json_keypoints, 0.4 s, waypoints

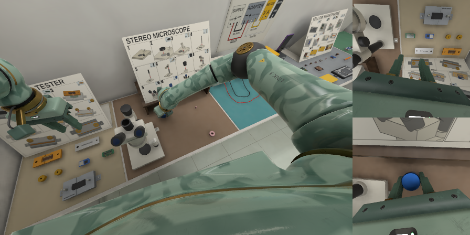R 513 -52 39, 31 13 -94, 39 -92 0, 41. L 406 276 249, 2 0 -100, 7 100 0, 41. Base. Camera 132 -19 606, 50 -15 -85, -28 -96 0
{"right": {"points": [476.1, -67.3, 152.0, 501.5, -23.5, 39.0, 525.1, -79.7, 39.0]}, "left": {"points": [404.0, 275.4, 369.1, 408.0, 306.4, 249.3, 403.5, 245.2, 249.0]}, "base": [0.0, 0.0, 0.000]}

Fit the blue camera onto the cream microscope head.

{"right": {"points": [469.3, -61.7, 207.2, 496.7, -22.5, 94.2, 516.4, -69.4, 94.2]}, "left": {"points": [403.9, 275.4, 369.1, 407.9, 306.4, 249.3, 403.4, 245.3, 249.0]}}
